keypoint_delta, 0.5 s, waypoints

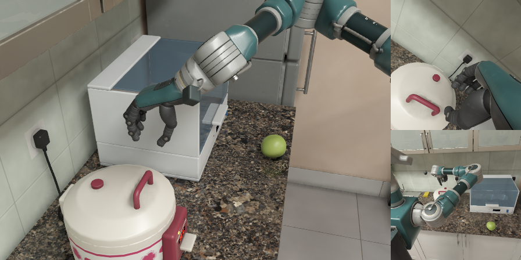R -91 451 677, -15 99 4, -95 -15 26, 37, tips 16 25 123, 21 75 125, 4 79 125, -12 79 122, -27 81 109. Camera 1687, 0 54 84, 100 0 0

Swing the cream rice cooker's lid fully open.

R489562484503501499487495503t500491501i500502500m500498501r500499500l500499500
